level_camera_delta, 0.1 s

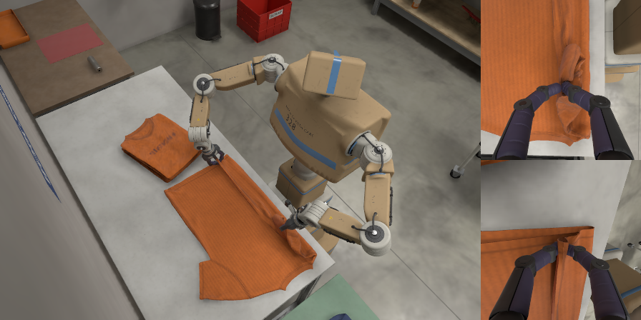R -64 1526 1071, 28 94 20, 75 -35 56, 0, tips 0 -5 148, 0 7 144. L 227 1437 693, -25 93 27, 80 4 59, 0, tips 0 8 147, 0 -6 145. Base. Camera 1558, 2 82 58, 100 -3 0

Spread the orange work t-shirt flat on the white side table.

R500500500500500500501t500536474i500459469 L484504491502500497500t500466476i500543466 B500500500
